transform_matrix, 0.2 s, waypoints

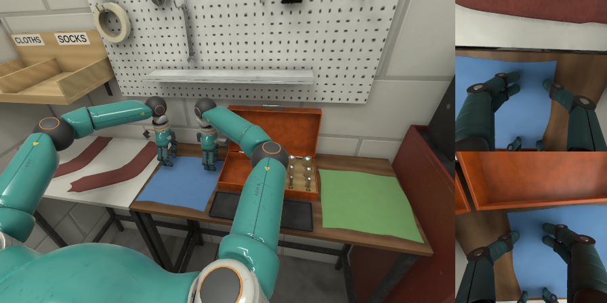R 628 -66 17, 1 1 -100, -100 7 -1, 36, tips 0 -27 146, 12 26 146, -12 26 147. L 638 111 17, 1 0 -100, 100 -7 1, 35, tips 0 27 145, 12 -25 146, -12 -25 146. Base. Camera -34 -280 596, 77 18 -61, 17 -98 -7
right matrix: -0.068 -0.998 0.006 0.628 -0.998 0.068 0.008 -0.066 -0.009 -0.005 -1.000 0.017; gripper: 0.036; thumb: 0.000 -0.027 0.146; index: 0.012 0.026 0.146; middle: -0.012 0.026 0.147
left matrix: 0.070 0.998 0.007 0.638 0.998 -0.070 -0.002 0.111 -0.001 0.007 -1.000 0.017; gripper: 0.035; thumb: 0.000 0.027 0.145; index: 0.012 -0.025 0.146; middle: -0.012 -0.025 0.146
base: 0.000 0.000 0.000

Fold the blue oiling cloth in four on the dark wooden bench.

right matrix: -0.068 -0.998 0.003 0.629 -0.998 0.068 0.006 -0.066 -0.006 -0.002 -1.000 0.011; thumb: 0.000 -0.026 0.146; index: 0.012 0.026 0.147
left matrix: 0.070 0.998 0.004 0.639 0.998 -0.070 -0.001 0.111 -0.001 0.004 -1.000 0.013; gripper: 0.037; index: 0.012 -0.027 0.147; middle: -0.012 -0.027 0.147
